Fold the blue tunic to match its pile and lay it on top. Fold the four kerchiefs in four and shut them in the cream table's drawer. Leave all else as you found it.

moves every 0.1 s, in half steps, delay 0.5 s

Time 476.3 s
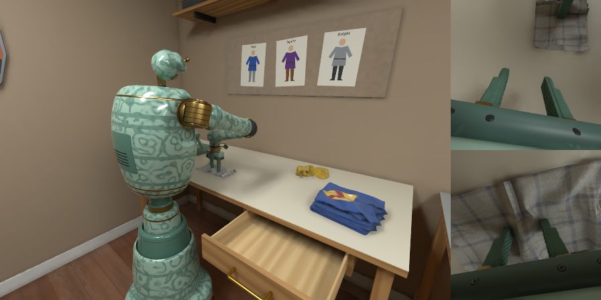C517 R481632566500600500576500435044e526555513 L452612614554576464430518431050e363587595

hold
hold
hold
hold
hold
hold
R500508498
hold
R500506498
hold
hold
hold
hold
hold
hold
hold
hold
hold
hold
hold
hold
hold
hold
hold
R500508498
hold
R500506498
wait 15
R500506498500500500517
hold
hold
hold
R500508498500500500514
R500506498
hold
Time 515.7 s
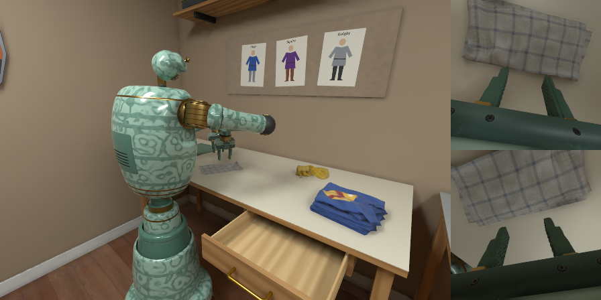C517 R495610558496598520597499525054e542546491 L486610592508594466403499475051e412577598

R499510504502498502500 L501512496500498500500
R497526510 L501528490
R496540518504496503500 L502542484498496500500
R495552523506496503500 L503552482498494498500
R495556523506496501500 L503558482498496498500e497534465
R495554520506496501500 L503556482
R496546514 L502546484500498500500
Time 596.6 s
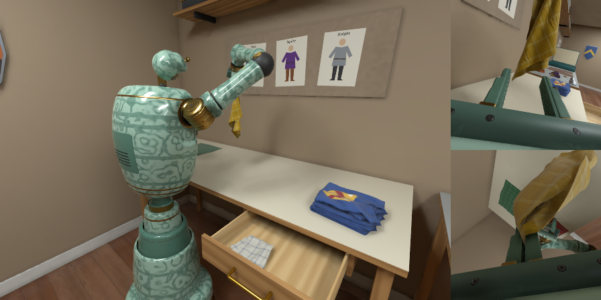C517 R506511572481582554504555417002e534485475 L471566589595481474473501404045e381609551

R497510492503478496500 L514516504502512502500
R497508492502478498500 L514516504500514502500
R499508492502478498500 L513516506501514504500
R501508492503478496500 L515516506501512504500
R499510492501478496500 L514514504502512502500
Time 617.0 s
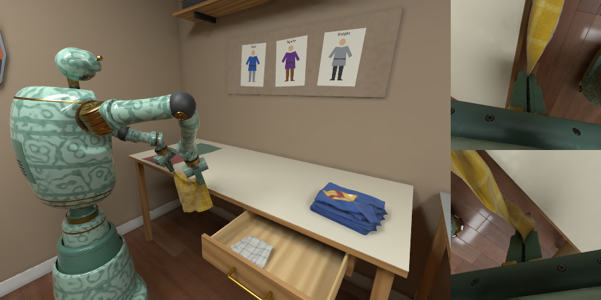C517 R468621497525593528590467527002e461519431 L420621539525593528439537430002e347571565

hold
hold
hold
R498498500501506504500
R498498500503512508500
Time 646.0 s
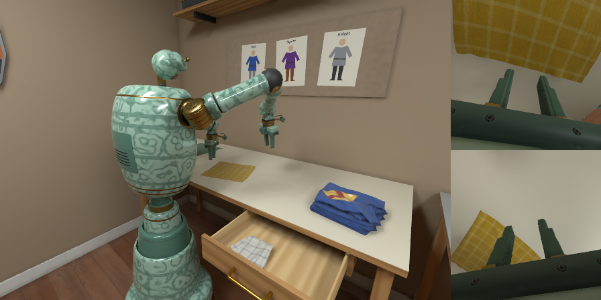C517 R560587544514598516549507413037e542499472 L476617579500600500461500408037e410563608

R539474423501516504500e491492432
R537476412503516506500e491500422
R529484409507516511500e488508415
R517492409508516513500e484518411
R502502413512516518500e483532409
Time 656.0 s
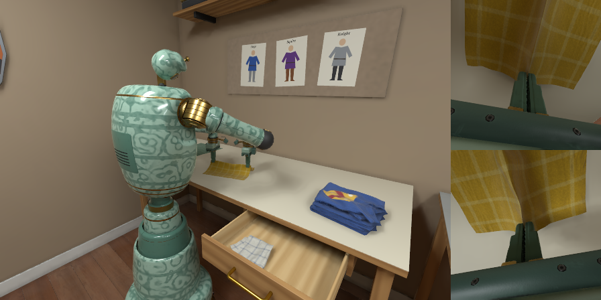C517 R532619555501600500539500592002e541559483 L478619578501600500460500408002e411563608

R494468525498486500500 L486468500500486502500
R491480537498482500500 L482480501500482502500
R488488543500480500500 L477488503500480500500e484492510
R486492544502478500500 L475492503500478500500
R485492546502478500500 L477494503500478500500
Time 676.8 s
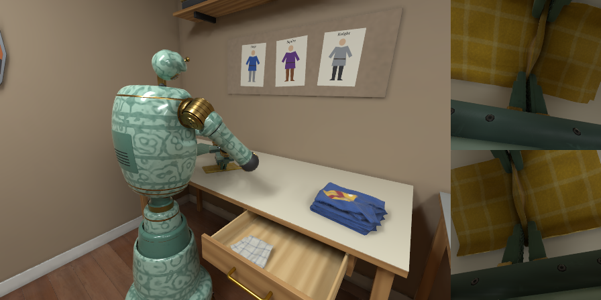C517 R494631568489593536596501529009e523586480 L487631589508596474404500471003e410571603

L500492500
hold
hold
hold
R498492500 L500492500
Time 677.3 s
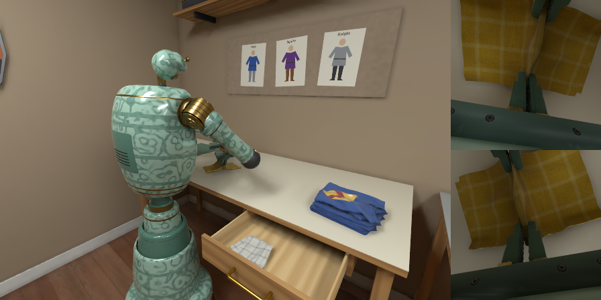C517 R494624568489593535596501529009e525584481 L487625589507596474404499471003e410568605

R498486500 L500484500
R498478498 L498476500
R500472498 L498472498
R500468500 L500470498498500500500
R500468500 L500468500498500498500
R500468500 L500468500
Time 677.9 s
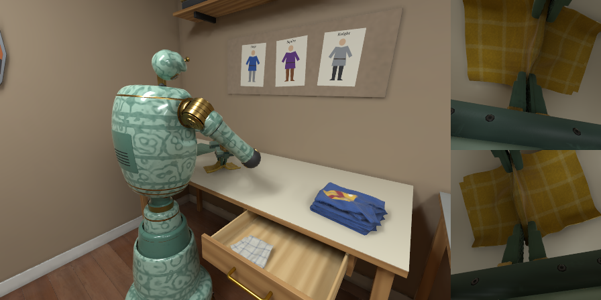C517 R493622568489593535596501529009e526583482 L487623589507596474404499471003e410567606

R500472500 L498470498
R500476498 L500474500
R498482498 L500482500
hold
hold
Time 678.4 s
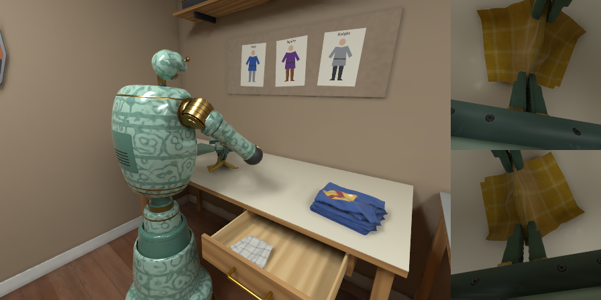C517 R493615568489593535596500529009e528580484 L487615589508596473404500471003e410564608

hold
R497502508498500498526 L500498498492500497500
R496506516495500495540 L500498498484500496500
R493512519490500497500 L498500500482498496500
R493518521490500497540 L498500500483498494500
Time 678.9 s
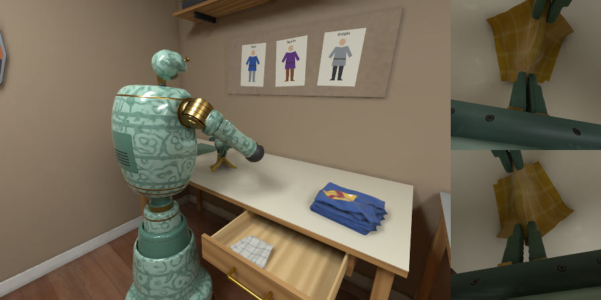C517 R493610567489593535596500529009e530577485 L487611589508596473404500471003e410561609

R493520521490500497540 L500498500485500494500
R491522521490500497522 L500498500486500496500
R493520523490500497500 L500500500488500496500
R493520521492500497500 L500500500488500496500
R494512513
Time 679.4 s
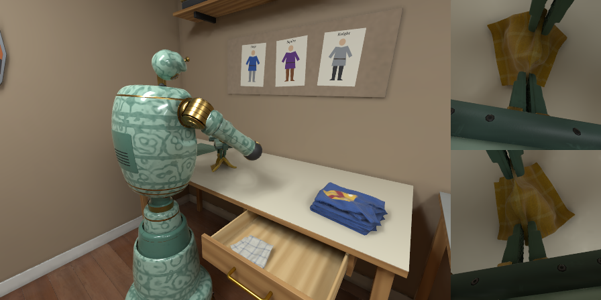C517 R492613572491595530596500529040e528576492 L487611589512592462405500470003e408563609

hold
R500498498500500500500
hold
hold
hold
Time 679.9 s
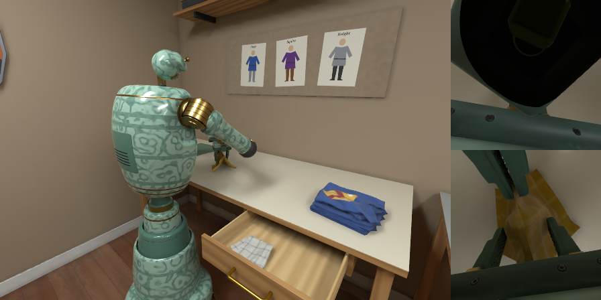C517 R490619577493597522596500529062e523576499 L487611589515587452404500470003e407565609

R500500500500500500490
hold
hold
hold
R498498498500500500490
hold
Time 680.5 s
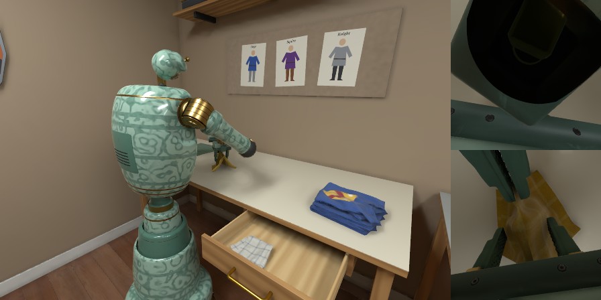C517 R491619577494597522596500529057e523576500 L487611589515587453404500470003e407565609

hold
hold
R500500500500500500490
hold
hold
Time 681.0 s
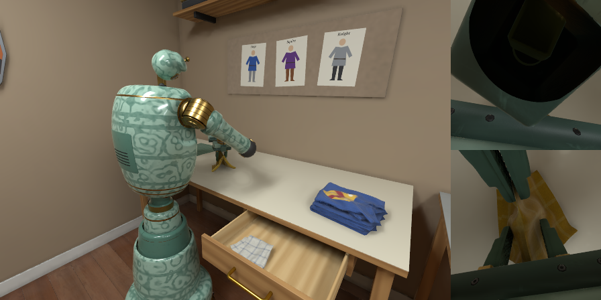C517 R490619577493597522596500529042e523576500 L487611589515587453404500470003e407565609

hold
R500498500500500500490
hold
R500498500500500500497
hold
R498500498500500500490
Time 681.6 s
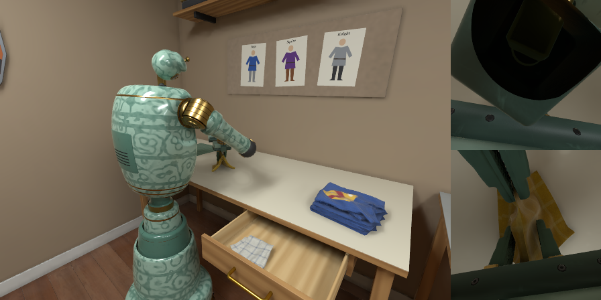C517 R491619577493597522596500529032e523576500 L487611589515587453404500470003e407565609

R498500498500500500490
R500500500500500500503
R500498500
hold
R498498498500500500494
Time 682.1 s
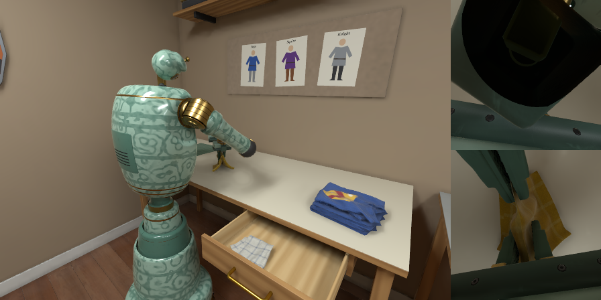C517 R491619577493597522596500529008e523576500 L487611589515587453404500470003e407565609

R500500498500500500494
R500500500
hold
hold
hold
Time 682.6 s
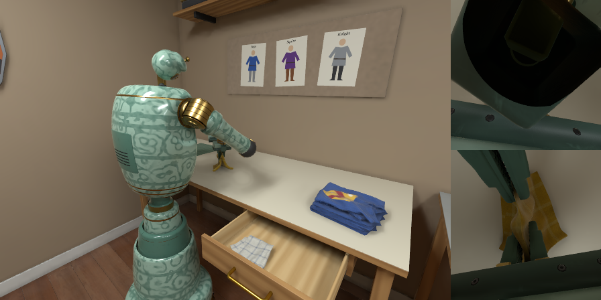C517 R491619577493597522596500529011e523576500 L487611589515587453404500470003e407565609

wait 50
L495494507498500500520
L492486517498500498522
L490480529496500497500
L489474537
L486472540496500499500
L486472540496500499506
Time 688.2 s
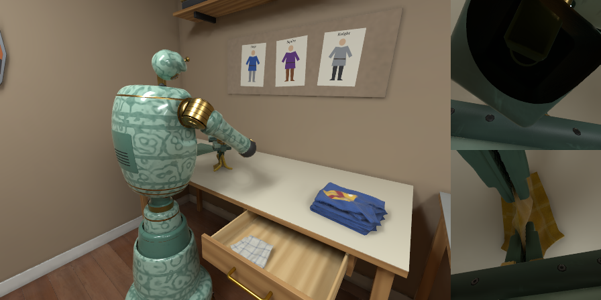C517 R491619577493597522596500529003e523576500 L487611589515587453404500470003e407565609

L486472540
L488470543500500500503
L486472540
L487472537
L490478531
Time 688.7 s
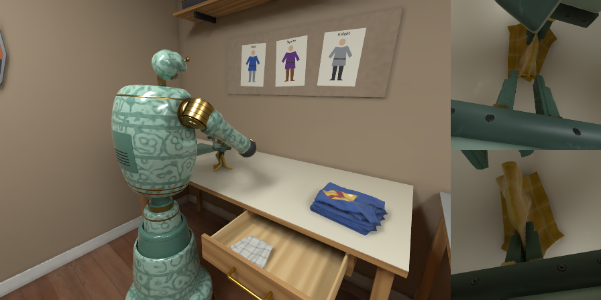C517 R491619577493597522596500529003e523576500 L484605597516585450404500470025e404562611

L493484523
L496492512
L497496504500500500503
hold
hold
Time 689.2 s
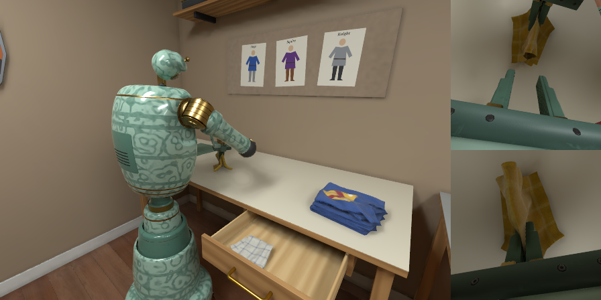C517 R491619577493597522596500529003e523576500 L481598608516584449404500471034e403556614

L500500498
hold
hold
hold
R500488498
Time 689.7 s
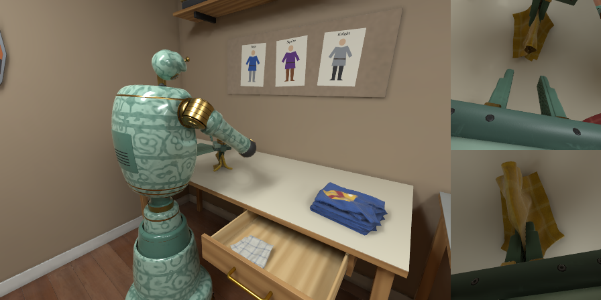C517 R491619577493597522596500529003e523576500 L480596611516584449404500471037e403554615

R501478496
R501466496498500498500
R501456496
R501452492498502500500e513478510
R504454486498504500500e513476506
R506456483498510498500e518470503
R505460477499516496500e520468499
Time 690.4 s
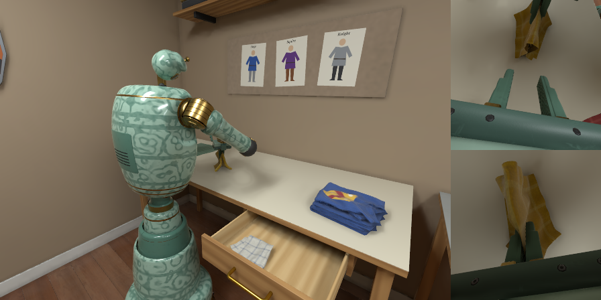C517 R491616577494597522596500529003e524575500 L480596611516584449404500471037e403554615

R505470478498514498500e516476498
R504478484498510498500
R501488492
R501496496
hold
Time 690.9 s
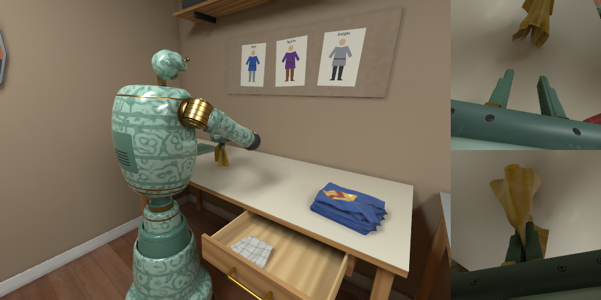C517 R492603574496598521597499524003e528568502 L480596611516584449404500471037e403554615

hold
hold
hold
hold
hold
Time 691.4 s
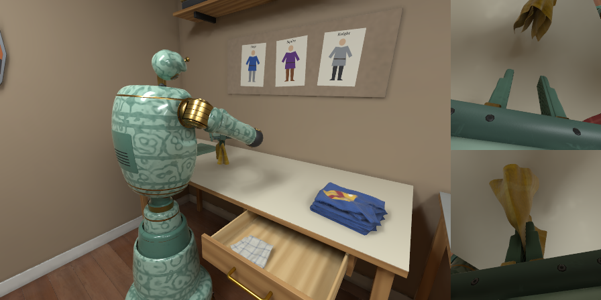C517 R492599571499598520598497518003e531564501 L480596611516584449404500471037e403554615

hold
hold
hold
hold
hold
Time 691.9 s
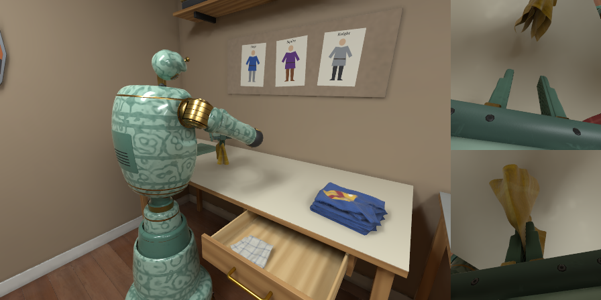C517 R493599571499598520598497518003e531564501 L480596611516584449404500471037e403554615

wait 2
R507498481498506502500
R518498460495512503500
R529496439493516505500
R535496424491520505500
R536496416489522505500
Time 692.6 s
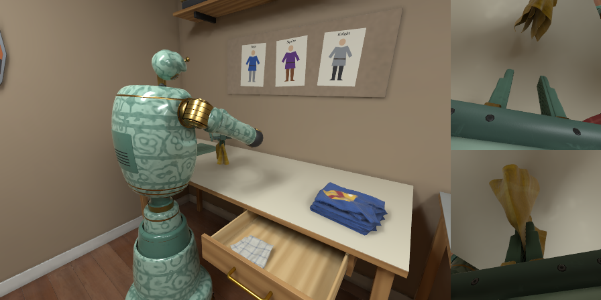C517 R493599571499598520598497518003e531564501 L480596611516584449404500471037e403554615

R538496414489522507500e531486422
R539498413489522507500
R538498414489522507500
R536498414489522507500
R536498414491522505500
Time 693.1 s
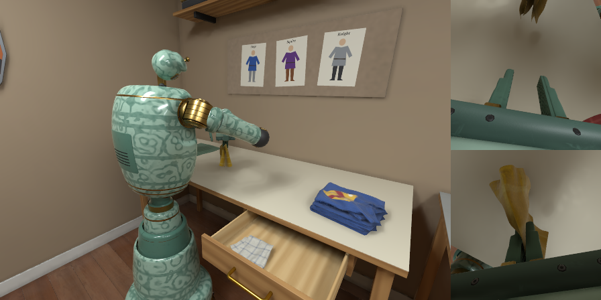C517 R499599556498599515600501504003e540560487 L480596611516584449404500471037e403554615

R537500412492518501500
R535502412494516497500
R532504414495516495500
R532504414495514495500
R532504414495514495500
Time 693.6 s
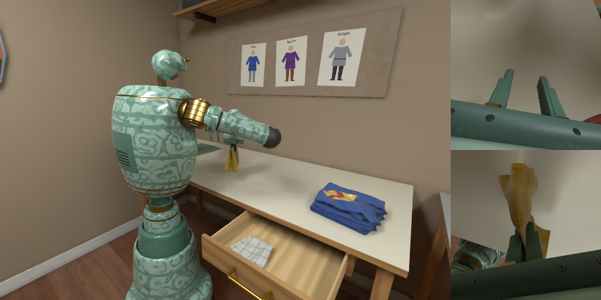C517 R509598535495600508599506485003e545556468 L480596611516584449404500471037e403554615

R533504412495514495500
R533504412495514495500
R534504414495516495500
R534504414495516495500
R533504412495514495500
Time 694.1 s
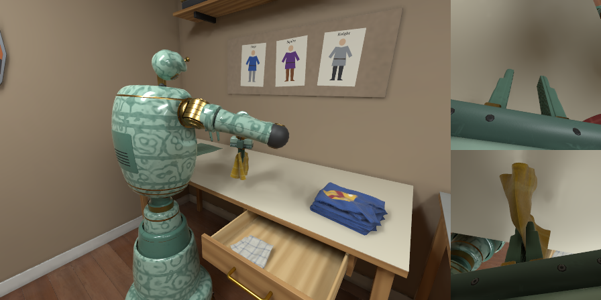C517 R519599509498600503595503468003e542545436 L480596611516584449404500471037e403554615

R532504414495514495500
R532504414495514495500
R533506412495514493500
R534506414495512493500
R534506414493510491500
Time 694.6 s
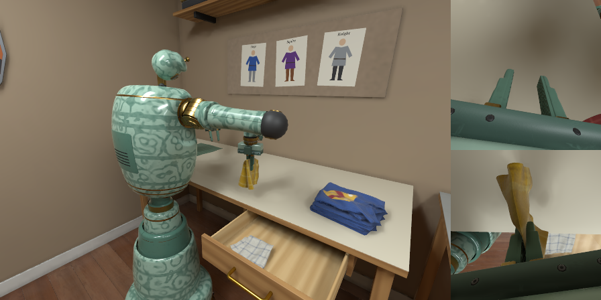C517 R529601485503600498589497455003e531528414 L480596611516584449404500471037e403554615

R535508412491506489500
R537510412491506489500e458472480
R536510414491506489500e462480481
R536508414490506486500e466484483
R535508412490504486500
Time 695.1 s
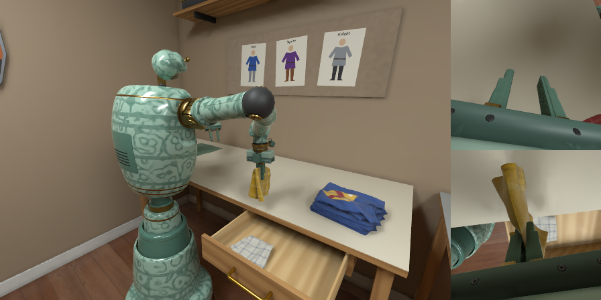C517 R538602462508599493583490445003e516512403 L480596611516584449404500471037e403554615

R534508414491504489500
R536508414491506489500
R536510414491506489500e483500492
R535510412492506487500e483504490
R535508412490506486500e487506492
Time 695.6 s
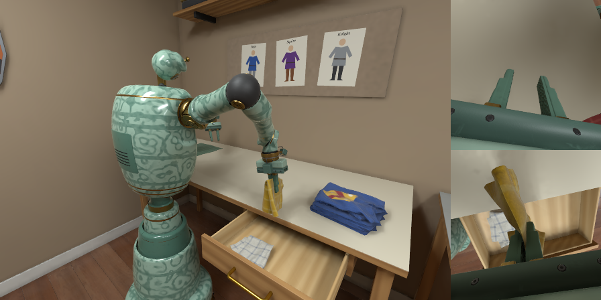C517 R548605438519597484578476442003e506506399 L480596611516584449404500471037e403554615

R536508414490504488500e495508495
R542510419491504489500e501512496
R545512422491502489500e506518497 L500498500
R547514422490502488500e512522498
R549516426491500489500e518526501
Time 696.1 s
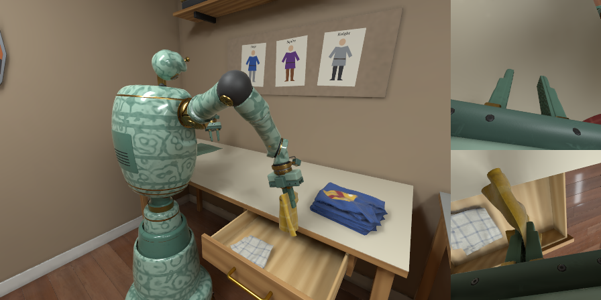C517 R557608416527594477572465440003e502505397 L480596611516584449404500471037e403554615

R553516427491500489500e522530503
R553518427490500488500
R552522433490500488500
R549528436491500489500
R541544449493500491500
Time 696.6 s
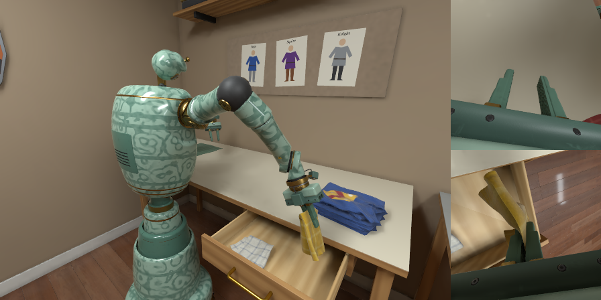C517 R570612391536587467565451442003e505511396 L480595611516584449404500471037e403554615

R531556464
R523554479496500497500
R516544490498500498500
R506524499
hold
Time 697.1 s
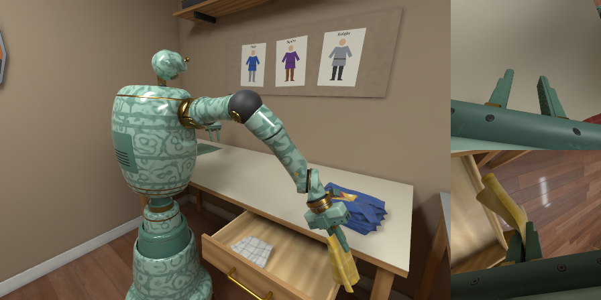C517 R583618374544581461561441446003e512518399 L480596611516584449404500471037e403554615

hold
R500498500
hold
R500500500
hold
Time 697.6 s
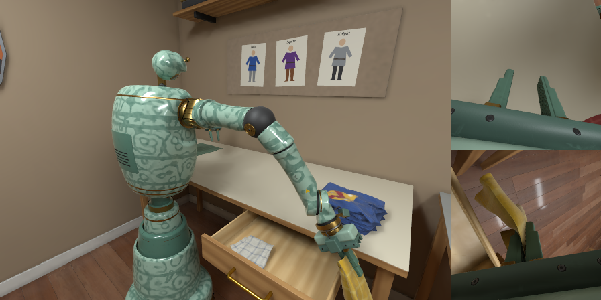C517 R588630368546579459559439448003e522529405 L480596611516584449404500471037e403554615

hold
hold
hold
hold
hold
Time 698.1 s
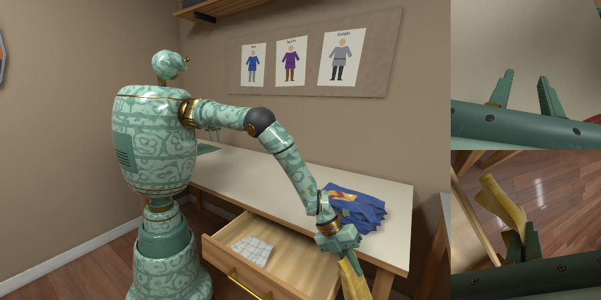C517 R588630368546579459559439448003e522529405 L480596611516584449404500471037e403554615

R493502505
R484504512
R477506519
R472510524500500498500
R470510526
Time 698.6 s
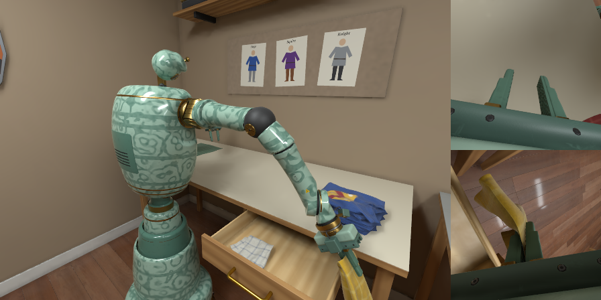C517 R588630368546579459559439448003e522529405 L480596611516584449404500471037e403554615

R468512526
R468512526
R470514526
R470518524e504500503
R473522522e515502510
